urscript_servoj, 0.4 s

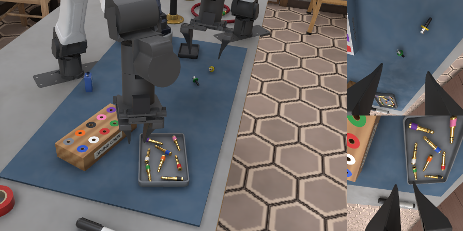R joints 1 29 76 61 97 20, 479 -298 78, 24 -12 -96, 33 94 -3, 26. L joints 55 10 100 53 91 14, 254 10 84, 19 -23 -96, 66 75 -5, 75. Camera 1022 -548 583, -68 42 -60, 50 87 4
servoj([0.0200, 0.5070, 1.3260, 1.0642, 1.6946, 0.3405]) # right
rq_move(165) # right
servoj([0.9630, 0.1797, 1.7481, 0.9173, 1.5958, 0.2496]) # left
rq_move(0) # left

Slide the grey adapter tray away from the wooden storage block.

servoj([0.0137, 0.7506, 1.0663, 1.0129, 1.7223, 0.4545]) # right
servoj([0.9830, 0.0519, 1.9429, 0.7636, 1.6032, 0.0269]) # left
